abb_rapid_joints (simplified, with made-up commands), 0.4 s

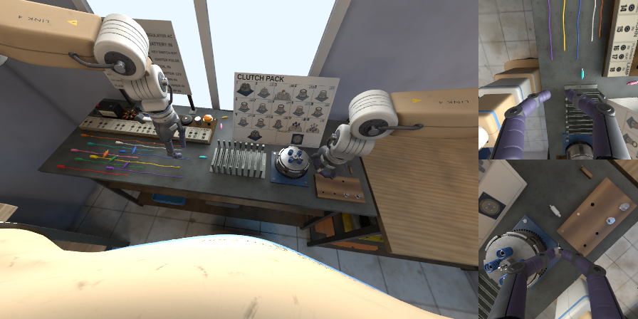R joints 94 26 -114 106 -72 -17 -51, 408 -243 910, 22 -13 -97, -75 -65 -9, 7, tips 0 -12 145, 0 11 146. L joints 109 33 -115 110 -71 10 -15, 373 249 991, 0 0 -100, 100 0 0, 23, tips 0 20 146, 0 -20 147. Torso joints 569. Base. Head 8 57. Camera 87 11 1424, 53 8 -84, 14 -99 0
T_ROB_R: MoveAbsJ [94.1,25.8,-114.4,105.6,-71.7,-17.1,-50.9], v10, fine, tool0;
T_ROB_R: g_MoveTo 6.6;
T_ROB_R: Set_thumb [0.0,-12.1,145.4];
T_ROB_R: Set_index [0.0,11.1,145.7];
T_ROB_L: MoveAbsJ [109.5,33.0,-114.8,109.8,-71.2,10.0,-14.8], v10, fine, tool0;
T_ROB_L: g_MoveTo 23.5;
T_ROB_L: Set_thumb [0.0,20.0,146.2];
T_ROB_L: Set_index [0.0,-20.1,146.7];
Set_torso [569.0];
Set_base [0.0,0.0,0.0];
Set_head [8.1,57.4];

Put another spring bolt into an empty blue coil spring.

T_ROB_R: MoveAbsJ [93.0,27.7,-103.3,88.4,-68.0,3.2,-26.1], v200, fine, tool0;
T_ROB_R: g_MoveTo 0.0;
T_ROB_R: Set_thumb [0.0,-1.1,140.3];
T_ROB_R: Set_index [0.0,-6.5,137.9];
T_ROB_L: MoveAbsJ [108.9,33.1,-114.5,109.9,-71.3,9.5,-14.8], v10, fine, tool0;
T_ROB_L: Set_thumb [0.0,20.1,146.3];
T_ROB_L: Set_index [0.0,-20.2,146.7];
Set_torso [571.9];
